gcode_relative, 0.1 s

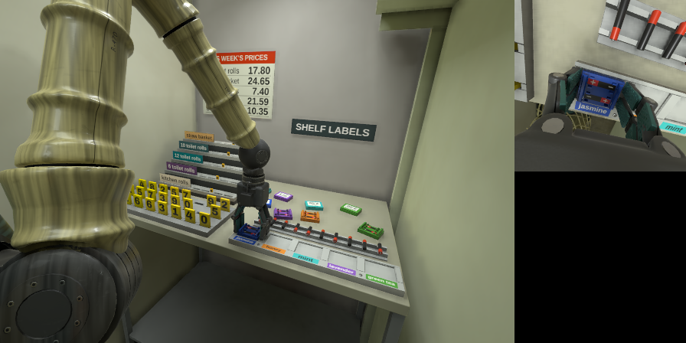R 387 -529 872, 0 0 -100, -63 -78 0, 71. Camera -212 -368 1249, 92 -26 -30, -26 -96 4

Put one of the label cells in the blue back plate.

G91 G1 X0.1 Y0.2 Z1.5 A0.0 B0.0 C0.0 S80.0
